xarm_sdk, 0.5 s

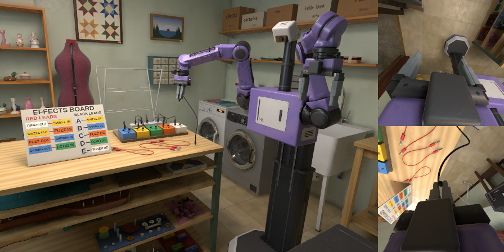R 422 -440 1190, 23 15 -96, -54 84 0, 11. L 382 395 1304, 0 0 -100, 0 -100 0, 94. Base. Camera 1129 864 1413, -49 -83 -26, -86 50 3
right.set_servo_cartesian([422.0, -440.3, 1189.9, 179.9, 15.8, -147.2])
right.set_gripper_position(97)
left.set_servo_cartesian([382.2, 394.9, 1303.6, 179.9, 0.0, 0.0])
left.set_gripper_position(850)
base.move(0.0, 0.0, 0.0)

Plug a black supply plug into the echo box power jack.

right.set_servo_cartesian([499.0, -518.8, 1129.3, 180.0, 7.0, -140.1])
right.set_gripper_position(4)
left.set_servo_cartesian([383.3, 393.7, 1303.6, 180.0, 0.0, 0.0])
